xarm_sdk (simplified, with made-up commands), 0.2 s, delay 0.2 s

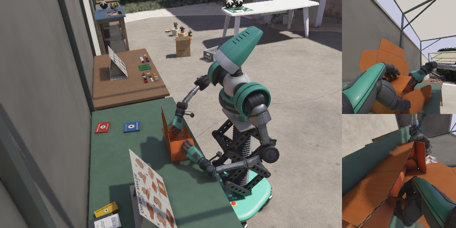R 442 -115 32, 60 -1 -80, 5 100 2, 0, tips 16 34 107, 20 48 106, 6 45 63, -10 43 56, -22 42 50. L 374 106 90, -5 -95 -31, -62 27 -74, 74, tips 17 -2 124, 21 -91 125, 4 -91 126, -12 -91 121, -27 -91 108. Base. Camera 722 1332 1122, -16 -83 -53, -97 24 -8
right.set_servo_cartesian([442.2, -115.3, 32.3, 178.3, 37.2, 176.2])
right.set_gripper_position(0)
right.move_thumb(15.9, 34.0, 106.8)
right.move_index(20.0, 47.8, 106.4)
right.move_middle(6.4, 44.9, 63.0)
right.move_ring(-9.9, 42.7, 55.9)
right.move_little(-21.9, 41.7, 50.4)
left.set_servo_cartesian([373.7, 105.9, 90.4, -112.6, -37.0, -168.8])
left.set_gripper_position(654)
left.move_thumb(17.2, -1.8, 124.4)
left.move_index(21.3, -90.7, 125.5)
left.move_middle(4.1, -90.7, 125.8)
left.move_ring(-11.7, -91.5, 121.3)
left.move_little(-27.3, -91.5, 108.4)
base.move(0.0, 0.0, 0.0)

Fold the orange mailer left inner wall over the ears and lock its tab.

right.set_servo_cartesian([441.2, -115.3, 21.9, 178.6, 36.5, 176.4])
right.move_thumb(20.1, 49.8, 95.3)
right.move_index(23.8, 29.6, 91.2)
right.move_ring(-10.0, 42.9, 55.8)
right.move_little(-21.5, 41.7, 50.3)
left.set_servo_cartesian([366.6, 112.2, 86.3, -126.5, -28.4, -164.2])
left.set_gripper_position(628)
left.move_thumb(11.0, -4.7, 124.4)
left.move_index(20.6, -91.5, 125.6)
left.move_middle(3.6, -90.7, 125.2)
left.move_ring(-14.7, -88.5, 121.3)
left.move_little(-27.8, -93.7, 108.1)
base.move(0.1, 0.0, 0.0)
